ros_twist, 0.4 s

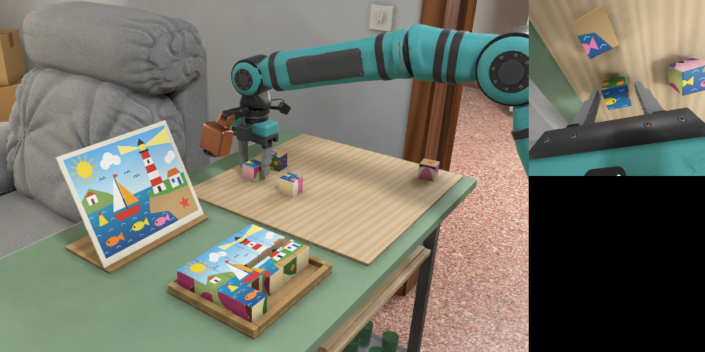R 884 65 40, 0 0 -100, -100 8 0, 62. Camera 114 1014 577, 56 -72 -42, -79 -62 1

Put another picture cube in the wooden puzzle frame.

twist: {linear: {x: -0.001, y: -0.001, z: 0.000}, angular: {x: 0.00, y: 0.01, z: 0.00}}
gripper: {position: 0.033}
